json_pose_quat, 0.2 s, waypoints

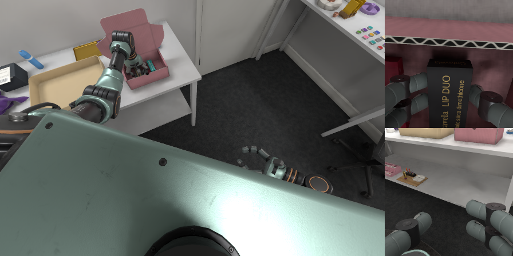R 279 -147 96, 24 91 -35, 97 -26 0, 35, tips 0 -26 146, 12 25 147, -12 25 147. L 597 489 28, 12 11 -99, -68 73 0, 36, tips 0 27 145, 12 -26 146, -12 -26 146. Base. Head 17 68. Camera 107 17 680, 36 11 -93, 29 -96 0
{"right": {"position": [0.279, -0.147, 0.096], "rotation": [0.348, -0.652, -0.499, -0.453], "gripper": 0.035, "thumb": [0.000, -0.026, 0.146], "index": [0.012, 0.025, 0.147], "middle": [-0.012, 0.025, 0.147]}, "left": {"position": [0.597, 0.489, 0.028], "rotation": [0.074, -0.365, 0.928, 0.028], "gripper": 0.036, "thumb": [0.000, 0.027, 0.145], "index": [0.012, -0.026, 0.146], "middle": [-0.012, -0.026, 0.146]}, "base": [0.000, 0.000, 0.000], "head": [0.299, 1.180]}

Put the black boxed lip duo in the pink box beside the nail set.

{"right": {"rotation": [0.348, -0.652, -0.499, -0.452], "thumb": [0.000, -0.027, 0.146]}, "left": {"position": [0.597, 0.489, 0.021], "rotation": [0.075, -0.365, 0.927, 0.029], "gripper": 0.021, "thumb": [0.000, 0.022, 0.144], "index": [0.012, -0.022, 0.146], "middle": [-0.012, -0.022, 0.145]}}
